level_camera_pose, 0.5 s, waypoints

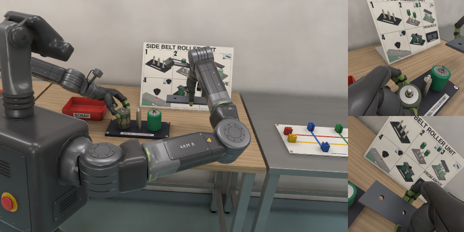R 90 490 1006, 0 100 0, 4 0 100, 51, tips 15 14 124, 23 80 125, 7 80 125, -10 43 56, -22 42 51. L -177 563 1008, 57 79 -23, -37 0 -93, 48, tips 15 -16 124, 23 -79 125, 5 -79 125, -10 -40 63, -21 -39 57. Base. Camera 643, 2 49 87, 100 -5 0
R523623502500600500504500600051t500500500i500500500m500500500r500500500l500500500 L456641502557579477463500407048t500500500i500500500m500500500r500500500l500500500 B500500500

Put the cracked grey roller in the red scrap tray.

R523622502500600500504500600037t501515498i499492499m500492498r500499500 L456621502558579477463500407033t504468491i500517497m500516496r500500495l500499496
